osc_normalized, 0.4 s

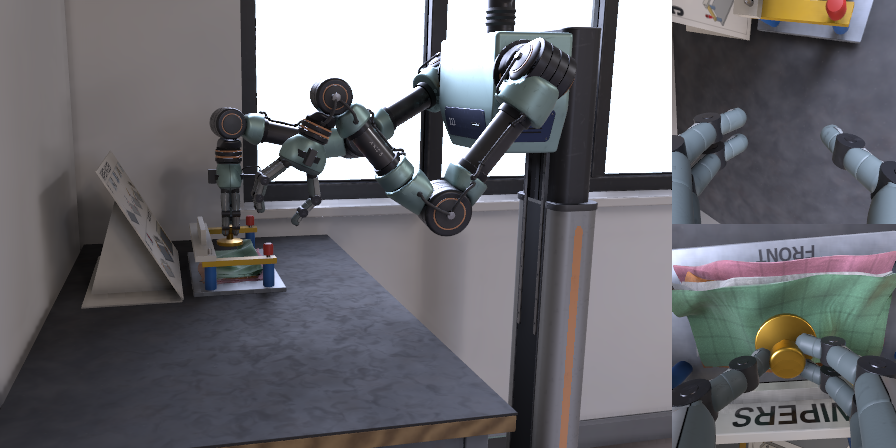R 652 -86 106, 0 0 -100, 0 100 0, 18, tips 0 -17 145, 12 18 146, -12 18 146. L 579 202 193, 41 -4 -91, -90 -14 -40, 59, tips 0 39 146, 12 -38 146, -12 -38 147. Base. Camera 757 1500 426, -21 -96 -19, -98 22 1

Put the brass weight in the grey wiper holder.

[-0.003, -0.002, -0.046, 0.000, 0.000, 0.000, 0.94, 0.000, 0.000, 0.000, 0.000, 0.000, 0.000, 0.000, 0.000, 0.000, 0.000, 0.000, 0.000, 0.000, 0.000, 0.000, 0.06, 0.000, 0.000, 0.000, 0.000, 0.000, 0.000, 0.000, 0.000, 0.000, 0.000, 0.000, 0.000]
